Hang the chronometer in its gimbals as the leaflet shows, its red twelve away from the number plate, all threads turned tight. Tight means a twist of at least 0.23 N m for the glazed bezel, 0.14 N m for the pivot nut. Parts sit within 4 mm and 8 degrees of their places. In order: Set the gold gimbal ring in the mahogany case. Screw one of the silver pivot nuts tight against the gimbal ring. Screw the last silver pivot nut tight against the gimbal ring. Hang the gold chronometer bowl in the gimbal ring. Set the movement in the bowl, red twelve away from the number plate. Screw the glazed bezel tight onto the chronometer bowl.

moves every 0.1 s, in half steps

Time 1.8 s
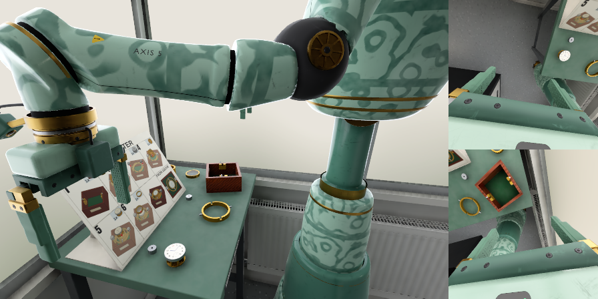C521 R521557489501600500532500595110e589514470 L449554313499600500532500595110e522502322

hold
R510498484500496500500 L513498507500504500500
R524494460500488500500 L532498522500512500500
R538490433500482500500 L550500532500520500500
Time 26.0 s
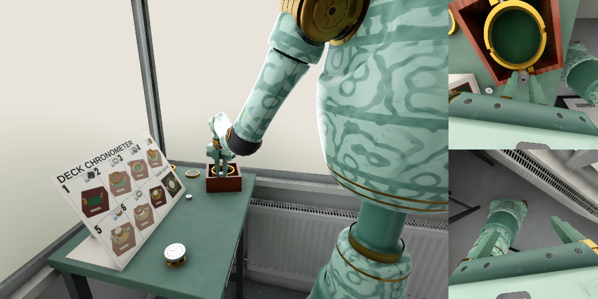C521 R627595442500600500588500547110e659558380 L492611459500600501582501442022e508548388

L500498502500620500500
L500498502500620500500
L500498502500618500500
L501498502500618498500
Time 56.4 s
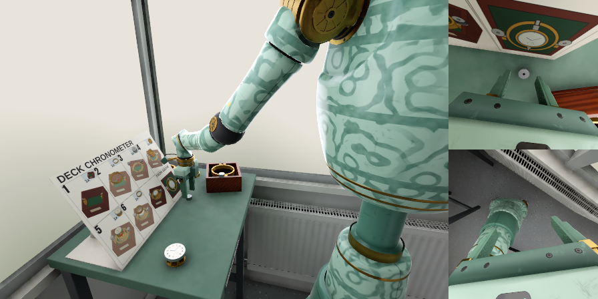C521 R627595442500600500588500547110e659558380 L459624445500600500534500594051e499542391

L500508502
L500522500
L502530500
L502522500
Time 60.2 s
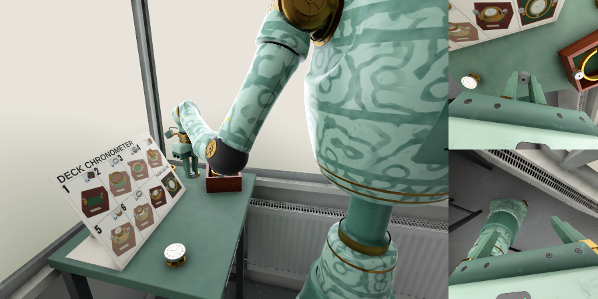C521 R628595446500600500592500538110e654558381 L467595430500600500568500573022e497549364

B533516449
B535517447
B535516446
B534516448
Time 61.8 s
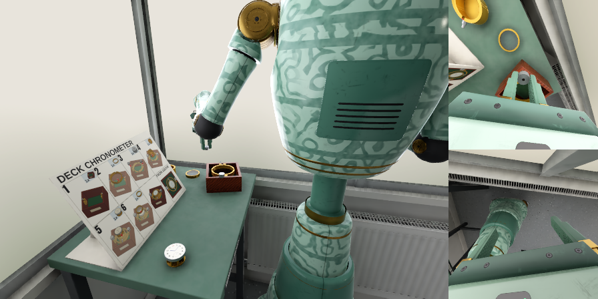C521 R634595461500600500600500509110e639558391 L476595495500600500584500555022e485549423

L534510494500426502500
L542512496500410502500e567528504
L546514497500400500500
L544516496500400500500
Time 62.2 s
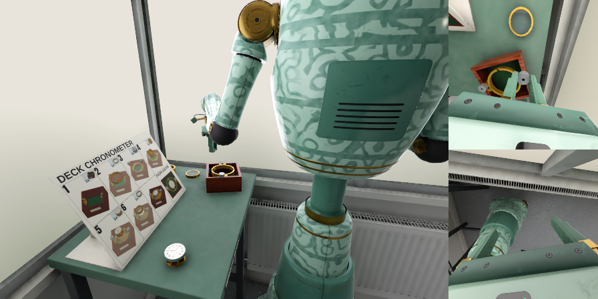C521 R634595461500600500600500509110e639558391 L484598493500600500534500594022e498555423

L538518495498410501500
L530520497500422502500
L519518498500442500500
L509514498500462500500
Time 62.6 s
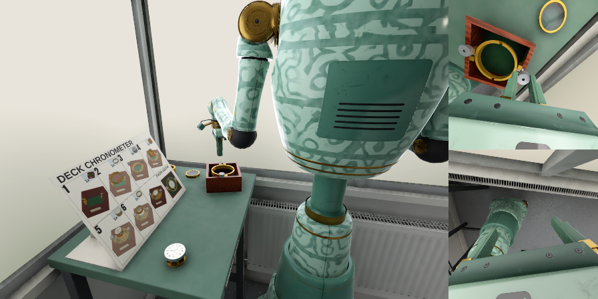C521 R634595461500600500600500509110e639558391 L491602493501600500477501597022e512557424

L502514499500482500500
L500514498
L498510500
L500506500500500500500
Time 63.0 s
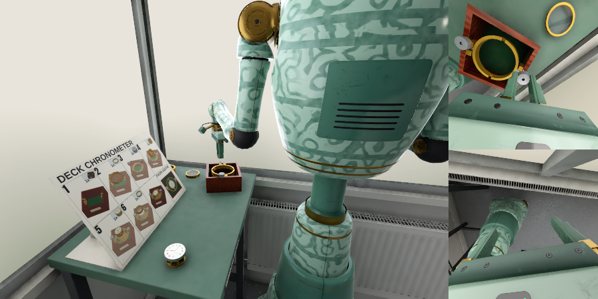C521 R634595461500600500600500509110e639558391 L491605493501600500469501595022e513558424

L502504500
hold
hold
hold
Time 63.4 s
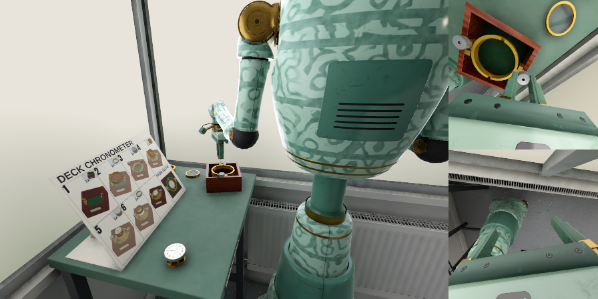C521 R634595461500600500600500509110e639558391 L491606493501600500469501595022e513558424

L500510498502500500500
L502518499504500501500
L502516500504500501500
L502510500
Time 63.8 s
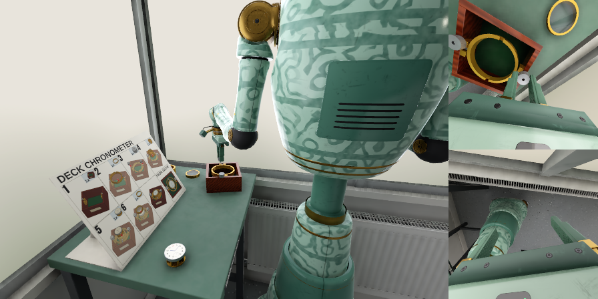C521 R634595461500600500600500509110e639558391 L492609493500600502469499595022e512557422

L500510500
L500508500
L500508500
L500510500
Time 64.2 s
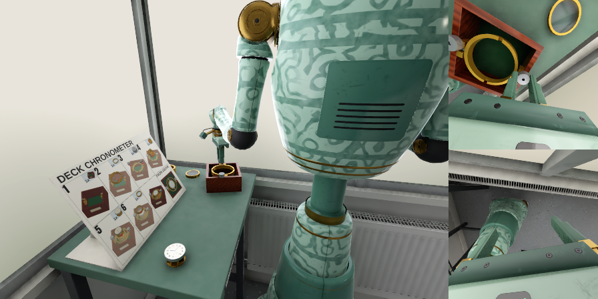C521 R634595461500600500600500509110e639558391 L492611493500600501469499595022e511557422

L500508500
L500504500
hold
hold
L500502500500546500500e462494489
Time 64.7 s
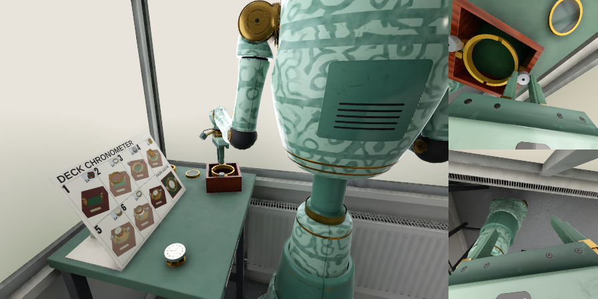C521 R634595461500600500600500509110e639558391 L492611493500600501469499595022e511557422

L500502500500594502500
L500502500500612500500
L500502502500616500500
L500502502500616500500
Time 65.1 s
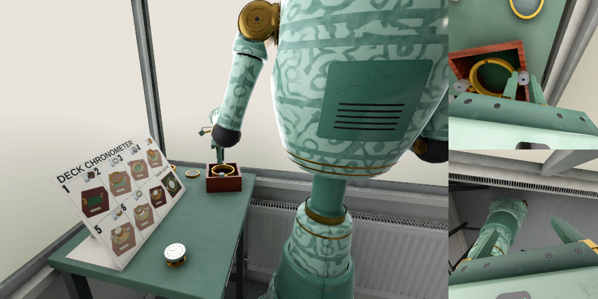C521 R634595461500600500600500509110e639558391 L492611492500600501543499590022e496554419

L498502501500616500500
L500502502500614500500
L500502502500614500500
L499502504502616500500
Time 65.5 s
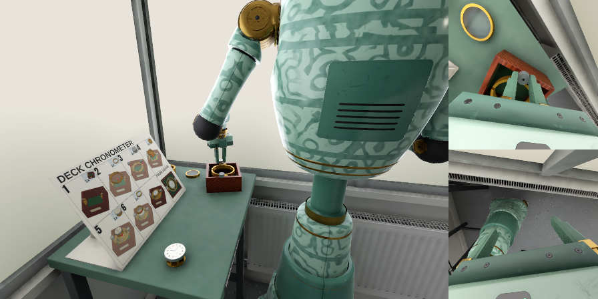C521 R634595461500600500600500509110e639558391 L492611492500600501596500527022e482548420

L499500504502616500500
L499500504500614502500
L499500504500616502500e463472518
L499500504502616500500
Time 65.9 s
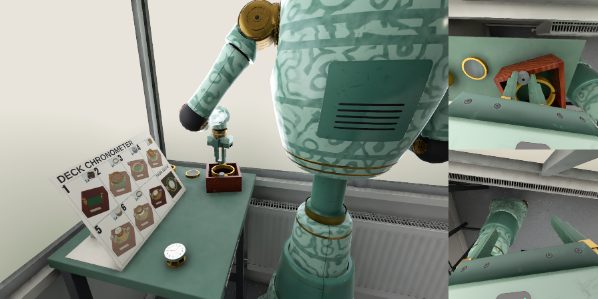C521 R634595461500600500600500509110e639558391 L491612492500600501584500446022e472541423

L501500504502616500500
L501500504500616502500e471474520
L501500504500614500500
L501500502502614500500
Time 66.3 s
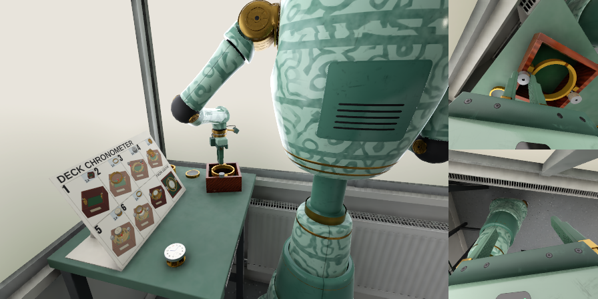C521 R634595461500600500600500509110e639558391 L491612492500600501515501401022e466535427

L501500502502616500500e482476516
L501500502500614500500
L501500502500614500500
L501500502500614500500e486482517
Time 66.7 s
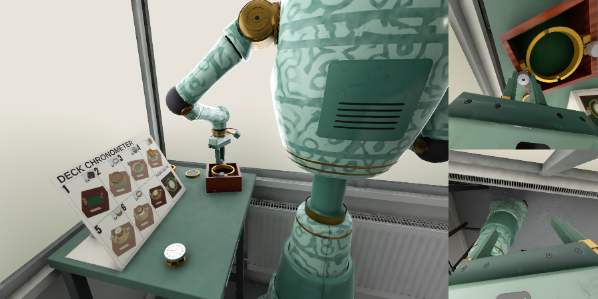C521 R634595461500600500600500508110e639557391 L491612492500600501435501424022e461529432

L501500502500614500500
L501500502500614500500
L502500500500606500500
L500500500502568500500
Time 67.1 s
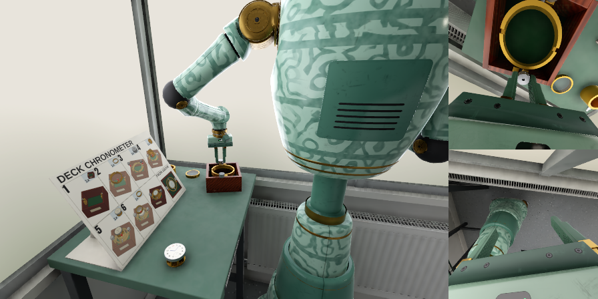C521 R634595461500600500600500509110e639558391 L492612493500600501400500497022e459525435

hold
L500500500500504502500
hold
hold
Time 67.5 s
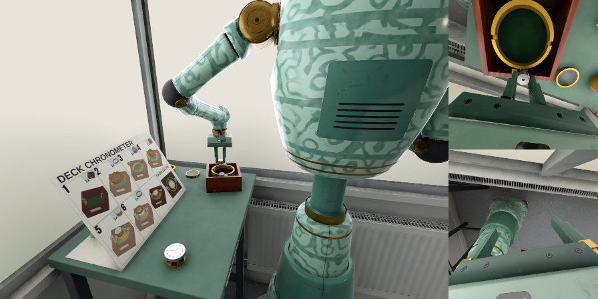C521 R634595461500600500600500509110e639558391 L492612493500600501400500508022e458525436

L500500502500450500513e509514488
L500500502500400500500
L500500500500382500500
L500500498500380500500e515522481
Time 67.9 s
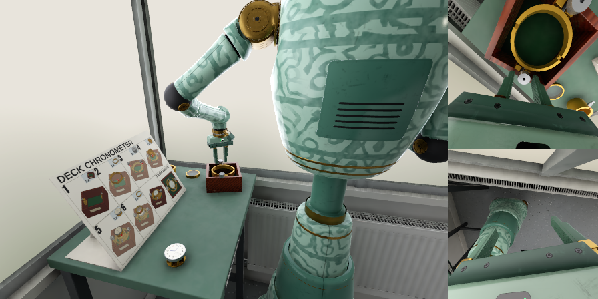C521 R634595461500600500600500509110e639557391 L491612493500600501412501453035e460528433

L500500498500380500500
L500500498500382500500
L500500500500382500500e521526480
L500500500500380500500
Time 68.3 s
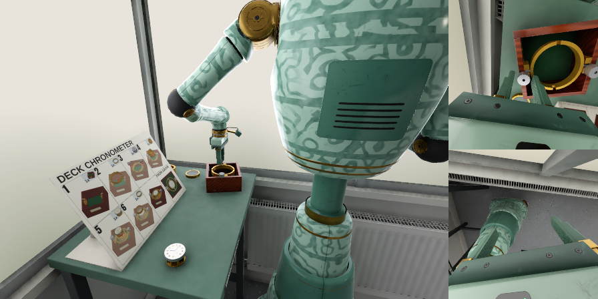C521 R634595461500600500600500509110e639557391 L492612493501600502482502402035e464533429

L500500498500378500500
L500500500500382500500e529530482
L500500500500382500500
L500500500500380500500
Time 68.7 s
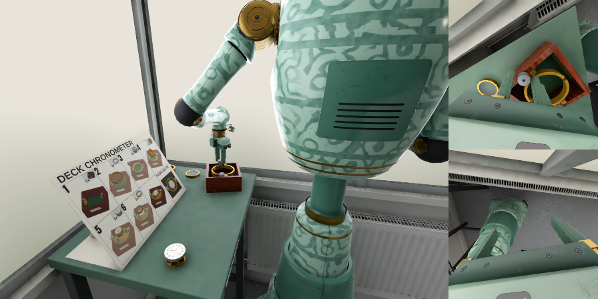C521 R634595461500600500600500509110e639558391 L491612493500600502565501424035e470539424

L500500500500380500500e541532485
L500500498498382500500
L500500498500382500500
L502500500500380500500e552532488
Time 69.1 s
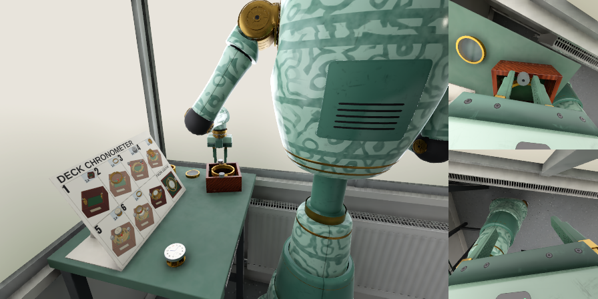C521 R634595461500600500600500509110e639558391 L491612493500600501600500504035e478545421

L502500500500380500500
L500500500500380500500
L500500500500382500500
L500500500500388500500
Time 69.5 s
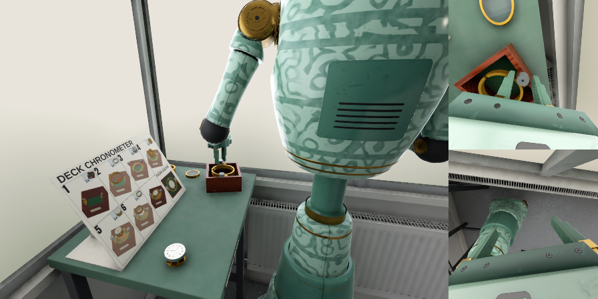C521 R634595461500600500600500509110e639558391 L491612493500600501560499580035e491552419

L500500500500430500500
L502498500500480502477
L500498500500544502500
L500500500500594500500
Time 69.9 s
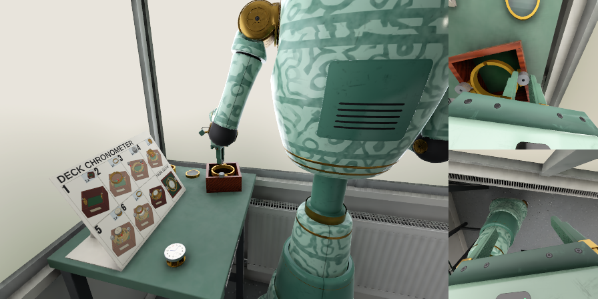C521 R634595461500600500600500509110e639558391 L491612493500600501545499589023e494553419

L500500500500618500500
L500500500500622500500
L500500502500622500500e444470509
L500500502500620500500
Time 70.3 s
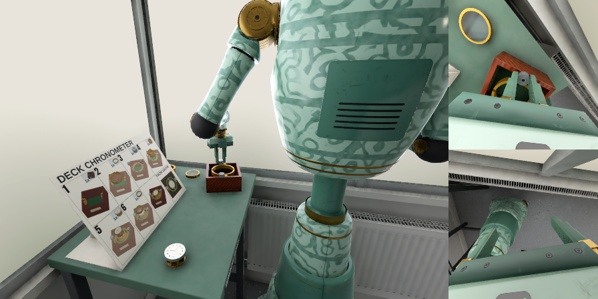C521 R634595461500600500600500509110e639558391 L492612492500600501598500522023e481546421

L500500502500618500500
L500500502500620500500
L500500502500620500500e463472516
L500500502500620502500
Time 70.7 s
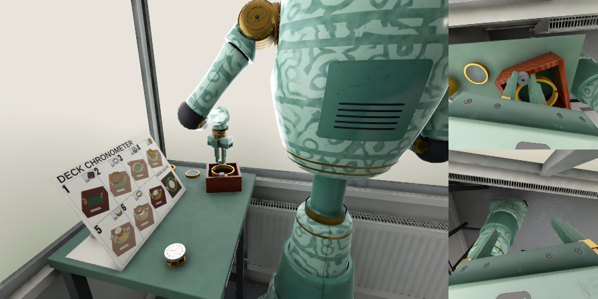C521 R634595461500600500600500509110e639558391 L492612492500600501578500438023e471540424

L500500502500620502500
L500500502500618500500e473474518
L500500502500618500500
L500500502500620502500
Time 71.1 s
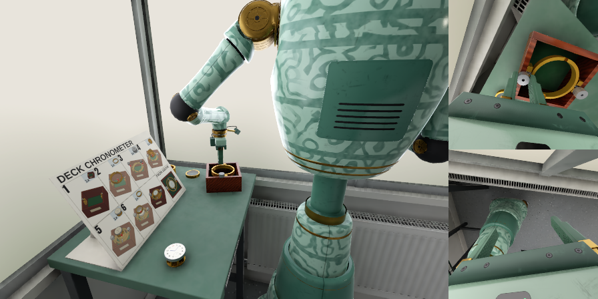C521 R634595461500600500600500509110e639558391 L492612492500600501500501400023e465534428

L500500502500620500500e481476518
L500500502500620500500
L500500502502620500500
L500500502502620500500e486480515
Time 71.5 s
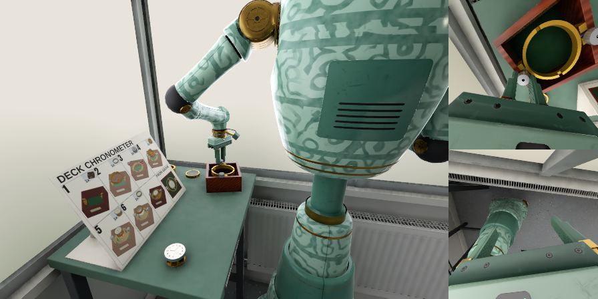C521 R634595461500600500600500509110e639557391 L492612492500600501422501437023e461528433

L500500502500620502500
L500500502500612502500
L500500502500570500500
L500500502500526500500
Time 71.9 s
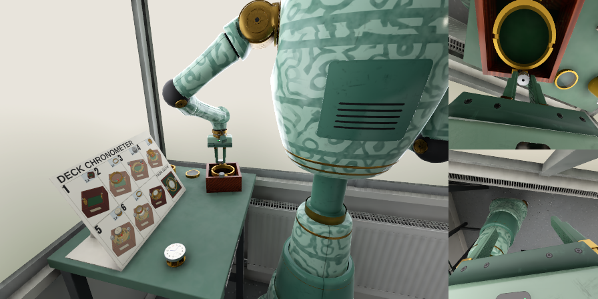C521 R634595461500600500600500509110e639557391 L492612492500600501400500506023e459525436

hold
hold
L500500502502448500513e507514487
L500500502502400500500
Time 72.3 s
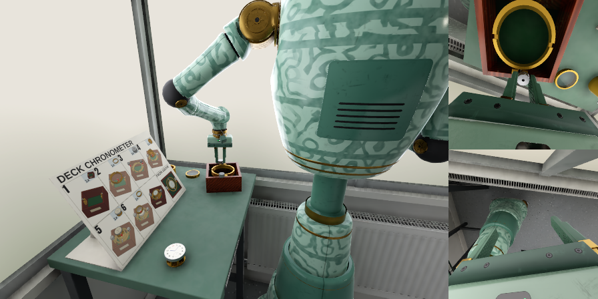C521 R634595461500600500600500509110e639558391 L492612492500600501400500494027e459526435

L500500500500380500500
L500500498500378500500e515524481
L500500500500382500500
L500500500500380500500
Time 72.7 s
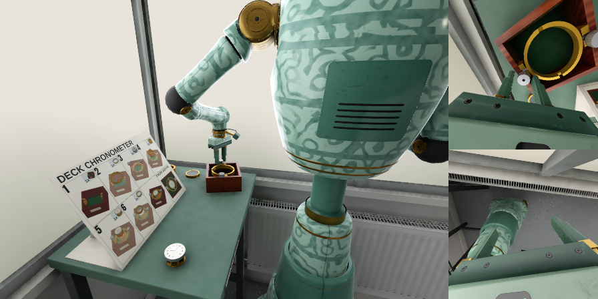C521 R634595461500600500600500509110e639558391 L492612493500600501441501419036e462530431

L500500500500378500500e521524480
L500500500500380500500
L500500498500380500500e528528478
L500500498500382500500
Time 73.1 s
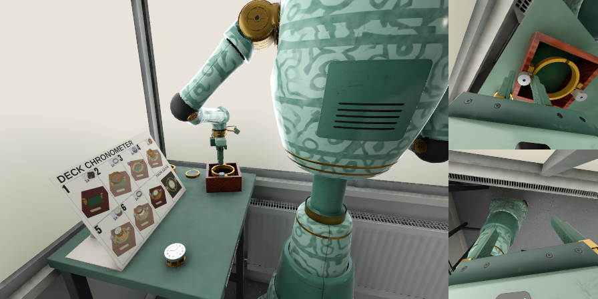C521 R634595461500600500600500508110e639558391 L491612493500600501527501404036e467535427

L500500498500380500500
L500500500500380500500e535532482
L502498500500380500500
L502498500500380500500
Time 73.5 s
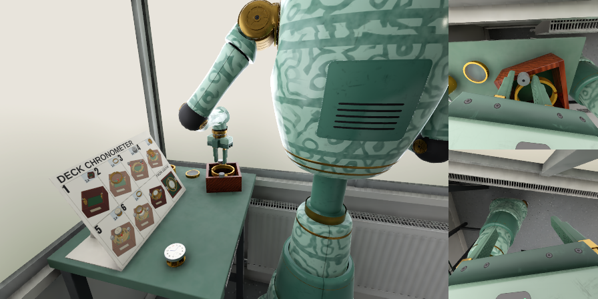C521 R634595461500600500600500509110e639558391 L492612493500600501592500460036e474542423

L500500500500380500500e545532484
L500500500500382500500
L500500500500380500500
L500500500500382500500
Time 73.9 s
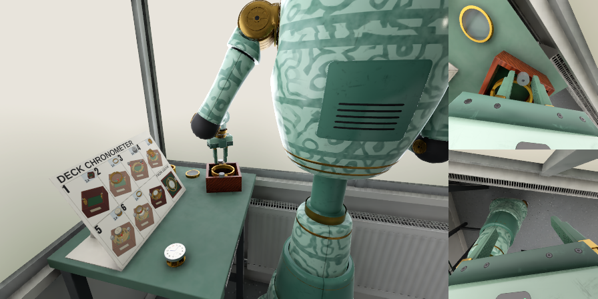C521 R634595461500600500600500509110e639558391 L492612493500600501589499546036e484548420

L500500498500382500500e567530495
L500500498500390500500
L502500499500428500500
L500500500500480502477
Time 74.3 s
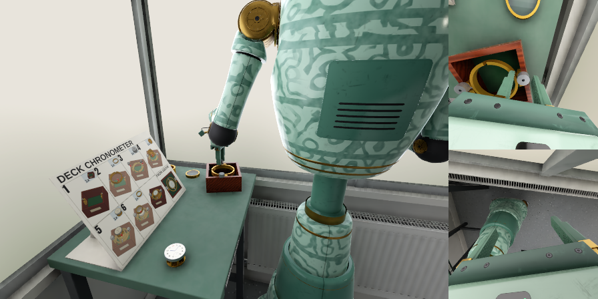C521 R634595461500600500600500509110e639558391 L492612492501600501534498594036e496554419

L500500502500544502500
L500500500500594500500
L500500500500618500500
L500500500500622502500
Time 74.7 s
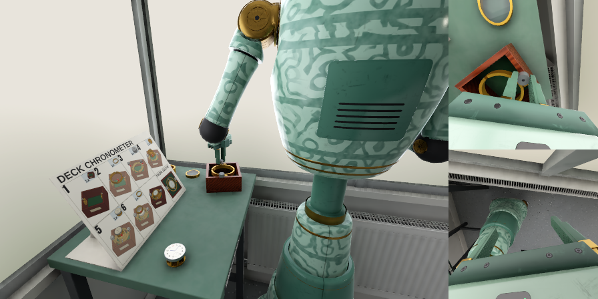C521 R634595461500600500600500509110e639558391 L492612492500600501578499563022e487550419

L500500502500622500500
L500500502500620500500
L500500502500620502500e456470514
L500500502500620502500
